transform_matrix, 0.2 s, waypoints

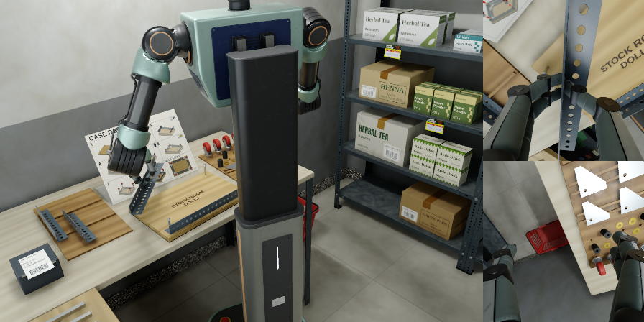R 513 -300 221, 0 0 -100, 0 100 0, 126, tips 0 -75 146, 12 74 147, -12 74 147. L 307 337 135, 0 0 -100, -39 -92 0, 0, tips 0 6 145, 12 -6 146, -12 -6 146. Base. Camera -1098 413 895, 84 -28 -46, -35 -94 -6
right matrix: -1.000 0.000 -0.002 0.513 0.000 1.000 -0.001 -0.300 0.002 -0.001 -1.000 0.221; gripper: 0.126; thumb: 0.000 -0.075 0.146; index: 0.012 0.074 0.147; middle: -0.012 0.074 0.147
left matrix: 0.922 -0.388 0.004 0.307 -0.388 -0.922 0.001 0.337 0.003 -0.002 -1.000 0.135; gripper: 0.000; thumb: 0.000 0.006 0.145; index: 0.012 -0.006 0.146; middle: -0.012 -0.006 0.146
base: 0.000 0.000 0.000

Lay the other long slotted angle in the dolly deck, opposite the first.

right matrix: -1.000 0.000 -0.001 0.514 0.000 1.000 0.000 -0.300 0.001 0.000 -1.000 0.221
left matrix: 0.715 -0.699 0.003 0.335 -0.699 -0.715 -0.001 0.286 0.003 -0.001 -1.000 0.136; thumb: 0.000 -0.015 0.132; index: 0.012 0.010 0.137; middle: -0.012 0.011 0.137
